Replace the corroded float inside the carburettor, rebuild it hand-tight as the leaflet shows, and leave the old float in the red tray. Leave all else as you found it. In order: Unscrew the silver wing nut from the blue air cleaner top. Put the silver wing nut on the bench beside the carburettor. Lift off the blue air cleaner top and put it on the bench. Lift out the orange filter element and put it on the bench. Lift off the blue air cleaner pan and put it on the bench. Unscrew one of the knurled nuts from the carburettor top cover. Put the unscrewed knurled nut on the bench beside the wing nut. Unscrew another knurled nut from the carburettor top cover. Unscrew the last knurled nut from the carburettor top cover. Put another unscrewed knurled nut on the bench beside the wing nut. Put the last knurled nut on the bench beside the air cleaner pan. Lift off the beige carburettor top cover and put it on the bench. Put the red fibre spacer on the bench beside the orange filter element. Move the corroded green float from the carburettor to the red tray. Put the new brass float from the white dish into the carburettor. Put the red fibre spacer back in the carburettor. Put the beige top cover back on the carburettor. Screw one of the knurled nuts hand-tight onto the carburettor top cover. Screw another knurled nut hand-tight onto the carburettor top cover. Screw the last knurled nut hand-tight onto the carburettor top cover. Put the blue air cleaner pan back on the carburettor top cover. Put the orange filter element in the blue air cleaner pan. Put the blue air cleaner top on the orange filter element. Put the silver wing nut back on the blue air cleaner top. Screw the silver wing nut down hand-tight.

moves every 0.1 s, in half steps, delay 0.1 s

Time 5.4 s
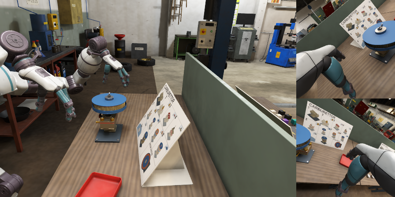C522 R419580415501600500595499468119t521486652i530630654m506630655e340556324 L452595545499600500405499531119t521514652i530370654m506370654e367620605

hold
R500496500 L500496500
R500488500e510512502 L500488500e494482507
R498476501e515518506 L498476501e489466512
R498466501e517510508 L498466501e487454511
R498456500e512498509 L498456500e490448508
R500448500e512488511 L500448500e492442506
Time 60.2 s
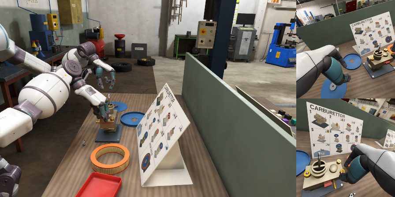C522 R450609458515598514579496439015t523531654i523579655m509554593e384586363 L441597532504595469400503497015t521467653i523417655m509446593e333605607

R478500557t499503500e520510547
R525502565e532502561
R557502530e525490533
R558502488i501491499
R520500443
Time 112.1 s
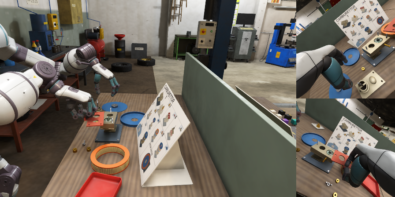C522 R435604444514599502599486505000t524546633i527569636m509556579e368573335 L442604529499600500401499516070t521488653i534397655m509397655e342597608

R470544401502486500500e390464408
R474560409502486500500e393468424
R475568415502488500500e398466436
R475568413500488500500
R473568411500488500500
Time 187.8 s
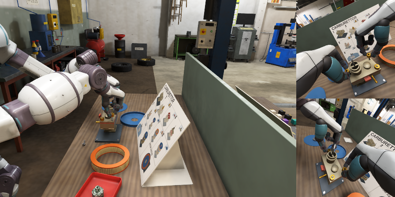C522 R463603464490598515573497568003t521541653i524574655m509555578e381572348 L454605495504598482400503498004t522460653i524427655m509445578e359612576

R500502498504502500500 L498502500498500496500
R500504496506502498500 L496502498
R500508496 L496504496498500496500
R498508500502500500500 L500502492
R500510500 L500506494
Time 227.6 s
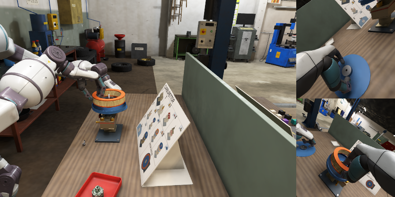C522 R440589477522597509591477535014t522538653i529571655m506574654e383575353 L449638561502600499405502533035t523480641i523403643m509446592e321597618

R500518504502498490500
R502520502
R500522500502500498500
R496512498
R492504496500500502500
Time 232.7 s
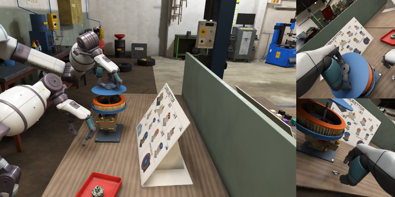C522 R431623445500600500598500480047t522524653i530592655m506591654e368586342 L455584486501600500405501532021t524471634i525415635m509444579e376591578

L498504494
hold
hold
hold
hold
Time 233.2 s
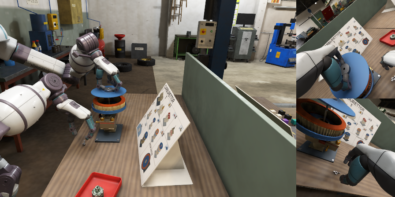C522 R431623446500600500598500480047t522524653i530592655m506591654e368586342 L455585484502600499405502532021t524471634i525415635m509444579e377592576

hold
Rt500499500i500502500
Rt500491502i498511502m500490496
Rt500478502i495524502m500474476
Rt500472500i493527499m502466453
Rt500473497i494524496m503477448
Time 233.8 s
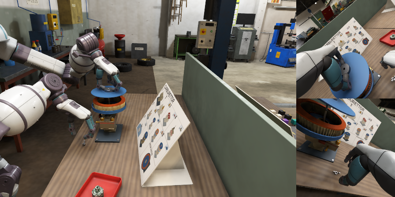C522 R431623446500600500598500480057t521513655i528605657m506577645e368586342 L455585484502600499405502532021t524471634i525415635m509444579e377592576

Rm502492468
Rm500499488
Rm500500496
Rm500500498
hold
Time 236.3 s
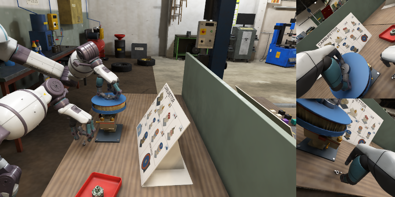C522 R432628445500600500598500480022t521528653i522588654m509554593e366588342 L455595484502600500405501532021t524471634i525414635m509444579e373597577

R500508498t500501500i500500501m499500500
R500508500t500504499i500498500m500499500
R500506500t500512498i501490498m500500497
R498506500t500499500i500499500m500500501
Ri499503501m500500501
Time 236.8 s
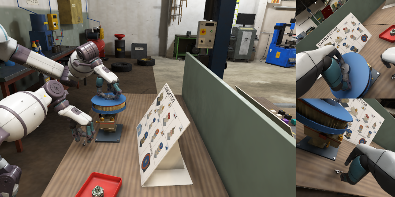C522 R432630445500600500598500480014t522534652i523583654m508554592e366589342 L455595484502600500405501532021t524471634i525414635m509444579e373597577

R500502500
R500500500
hold
hold
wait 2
R498516502500498500500t500503500i501496500e498498498 L498500500t501489496i502510496
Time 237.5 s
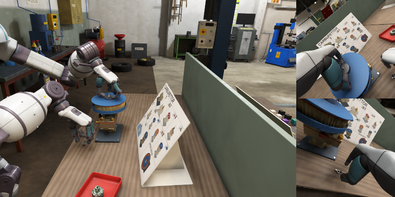C522 R432630445500600500598500480019t522530653i522586655m509554593e365589342 L455595484502600500405501532021t524471634i525414635m509444579e373597577

R496528502500496498500t500505500i501494500 L498502500t499500500i500501500
R496532502i501494500 Lt500501500i500499500
R498524502500498500500t499504500i500494500
R500512502500498500500i500495500 Lt500501500
R500504500t500503500i501494500 Lt500502500i500500499
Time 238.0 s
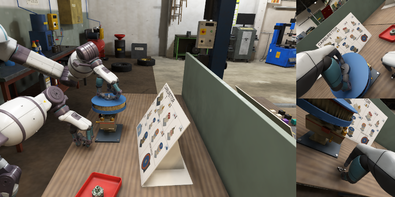C522 R431636446500600500598500482010t521535653i523578655m509554593e364590342 L454596484502600500405502532024t524472634i525412636m509444579e373597577

Rt500503500i501494500 Lt500506500i499496499m500500501
Rt500504500i500494500 L500496500t498509506i498491505m500501506
Rt500504500i500494500 L502478496t496509512i497490510m500502509
Rt500504500i501494500 L502458496t498510516i498493513m500501509
Rt500504500i501495499 L498442502t499509514i499497511m500500507
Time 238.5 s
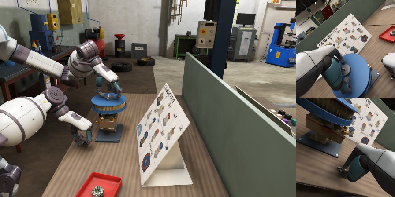C522 R431636446500600500598500483001t521541653i524569656m508554593e364590342 L454593484502600500405502532039t521483644i522401644m509446586e373596576

Rt500504500 L489438518t501503506i499498507
Rt500504500i500498500 L468456545t501501501i500498503m500500503
Rt500502499i500497499 L449480570i500498501
Rt501507497i502490496m500500497 L439494586500500502500t500499499
Rt502514495i503484493m500499496 L439492588t500499499e443494580
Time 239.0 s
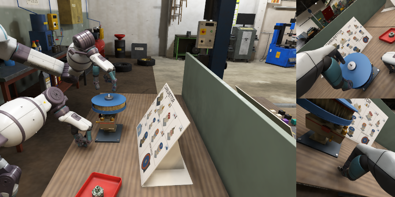C522 R431636445500600500598500483000t521543653i525564655m508554593e364590342 L447583494502600500405502532047t522488653i522397653m509446593e373592582

Rt502518494i502487494m500500496 L439490586
Rt502522494i502487495m500500496 L441490582
R500492498m500500496 L441488582
R498478498t503521494m500500496 L439488584
R504440504500496500500 L436488590
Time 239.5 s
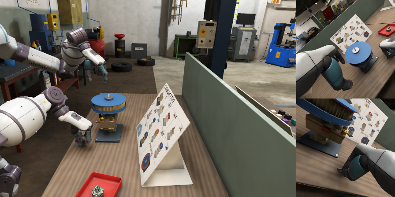C522 R431635445500600500598500483000t520544653i526561654m509554586e364590342 L432580515502600500405502533046t522487652i522397653m509446593e357591601

R509404514500492500500i503485494m500500496e534462505 L439490586
R517380523500490500500e547450514 L458492562
R521382527498486500500m500500497e551450520 L479496533
R523386525498486502500i501483493m500501498e547454522 L496500510
R523388523500486502500e545452520
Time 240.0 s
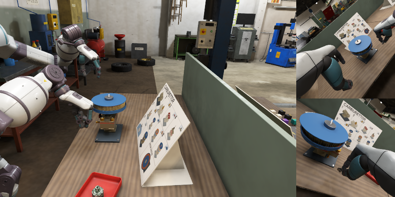C522 R434611450501600499600499491000t521546653i528563655m509554580e372582343 L421578530502600500405502533046t522487652i522397653m509446593e340587616

R521386525502486500500t504517494m500502498e545450522
R521388529500484500500e545450526
R532408543500476500500e545458534
R546434562500468500500e544466542
R553470568500462502500
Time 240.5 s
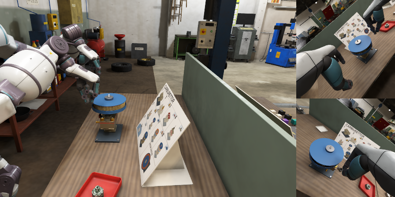C522 R441585458501600500600499508000t521546653i525563655m509556578e383569350 L421578530502600501405501532046t522487652i522397653m509446593e340586616

R557480570500460500500
R557488572502458500500
R555490574502458498500
R549494566502462498500
R540500552502470498500
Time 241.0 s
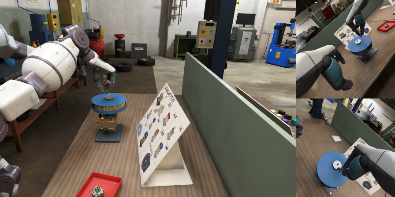C522 R454580476500600499591501542000t521546653i525563655m509556578e393566363 L421578530502600501405501532046t522487652i522397653m509446593e340586616

R523504529504482500500
R510504510
R502502498502498498500
hold
hold
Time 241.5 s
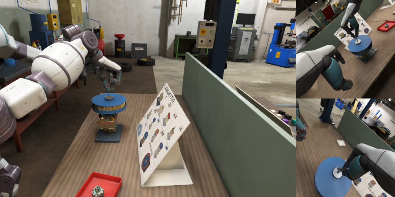C522 R459580481500600500585500552000t521546653i525563655m509556578e395566368 L421578530502600501405501533046t522487652i522397653m509446593e340586616

Rt506518494
hold
hold
R498500500
R498502500500500496500
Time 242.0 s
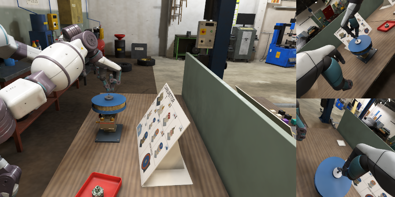C522 R459580482501600500585500552000t521546653i525563655m509556578e395566368 L421578530502600501405501532046t522487652i522397653m509446593e340586616

R498506500502500490500
R498508498503502486500
R498508498505502482500e485510479
R498506498503500484500
hold
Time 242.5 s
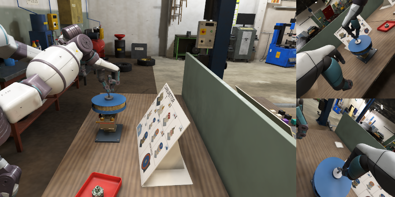C522 R459581482511599502585489551000t521546653i525563655m509556578e393568365 L421578530502600501405501533046t522487652i522397653m509446593e340586616

hold
hold
hold
hold
hold
R502500500502500502500
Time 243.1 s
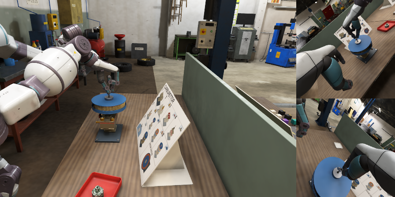C522 R459582481513599502585488552000t521546653i525563655m509556578e392568364 L421578530502600501405501532046t522487652i522397653m509446593e340586616

R502500498
R502504498
R500508498
R500510500
R500510500
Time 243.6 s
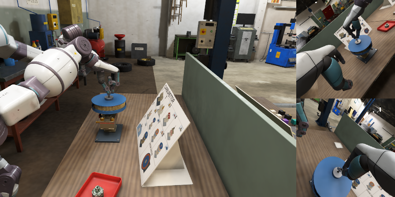C522 R459583481512599503585488551000t521546653i525563655m509556578e392569363 L421578530502600501405501533046t522487652i522397653m509446593e340586616

R500512500
R500516500
hold
hold
hold
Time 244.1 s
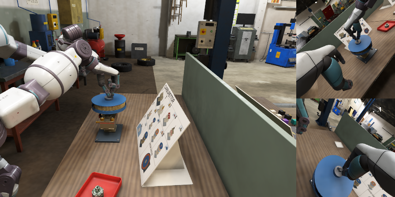C522 R459586481512599503585488551000t521546653i525564655m509556578e391571363 L421578530502600501405501533046t522487652i522397653m509446593e340586616

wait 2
R500500500t503509497i501491497
R500502500t500501500i500499500
Rt500499500i500501500
hold
Rt501500500i500501500
R500502500t501499500i500502500
Rt501496499i499511501m500500501
Rt501491499i498517499m500499506
Rt501489500i497522499m500500507
Rt500489500i498513499m500499505
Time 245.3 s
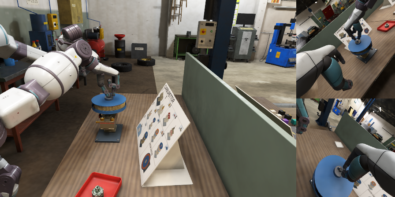C522 R459586481512599503585488551004t521539653i525572655m509556580e391571363 L421578530501600501405501533046t522487652i522397653m509446593e340586616

Rt500491500i499507500m500498506
R498500502500500502500t500495500m500499506
R486496507497500514500t500499500m500500506
R474494511495500524500t500502500m500500503
R476494503495500520500m500500502
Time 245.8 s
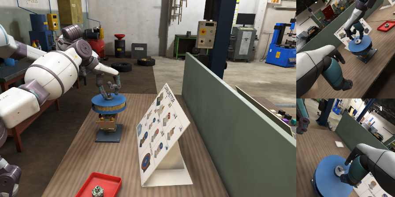C522 R458586482509600502585491551023t521527653i523587654m509554591e392570364 L421578530502600501405501533046t522487652i522397653m509446593e340586616

R485498485
R489500464
R484500453
R469500467
R456500488i500497500e487500475
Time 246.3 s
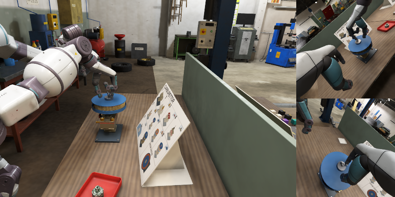C522 R453585477500600500586500552022t522529653i523589655m509554593e391569361 L421578530502600500405501533046t522487652i522397653m509446593e340586616

R453500516i500496500e500500498
R465500535i500495500e511502518
R488500550i501495500e521502537
R510502550i500497500
R533502537
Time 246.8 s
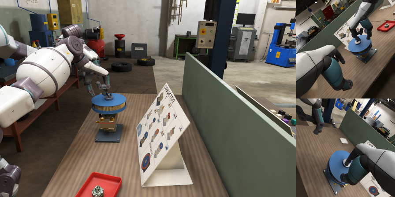C522 R444585480501600500586499551019t522529653i523584655m509554593e391570362 L421578530502600501405501533046t522487652i522397653m509446593e340586616

R547502516i500502500
R549500488i499504500
R537500467i499505500
R516500455i499505501
R496502452i499505501
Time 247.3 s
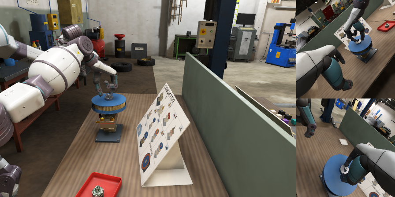C522 R453585483500600500586500552019t522529653i523583654m509554593e393569366 L422578530502600501405501532046t522487652i522397653m509446593e340586616

R474502461
R457502476
R452500502i500497499e492500488
R459500524i500495499e506500508
R478500545i500495499e517500531
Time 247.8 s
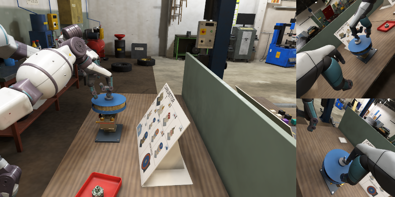C522 R447586475500600500586499551023t522529653i522591655m509554593e389570358 L422578530501600501405501533046t522487652i522397653m509446593e340586616

R498500552i500496499e522502543
R522502545e522498541
R541504528e519496531
R550502502i499502501
R545500478i499503501
